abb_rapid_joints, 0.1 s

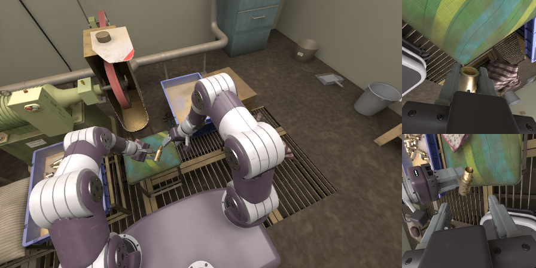R joints -3 22 52 86 84 32 -75, 460 -52 674, 22 54 -81, 7 -84 -54, 62. L joints -4 51 44 61 63 30 -8, 503 56 557, 10 -46 -88, 69 -60 40, 29. Torso joints 514. Camera 9 -27 1378, 52 -22 -82, -38 -92 0
T_ROB_R: MoveAbsJ [-2.7,21.6,51.8,85.7,83.5,32.1,-75.1], vmax, fine, tool0;
T_ROB_R: g_MoveTo 62.0;
T_ROB_L: MoveAbsJ [-4.1,50.8,44.3,61.1,63.1,30.4,-7.7], vmax, fine, tool0;
T_ROB_L: g_MoveTo 29.3;
Set_torso [513.8];

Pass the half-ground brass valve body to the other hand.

T_ROB_R: MoveAbsJ [-2.2,20.6,60.4,80.8,95.4,40.3,-86.8], vmax, fine, tool0;
T_ROB_L: MoveAbsJ [-0.4,46.5,48.1,60.8,69.4,38.1,-15.8], vmax, fine, tool0;
T_ROB_L: g_MoveTo 0.4;
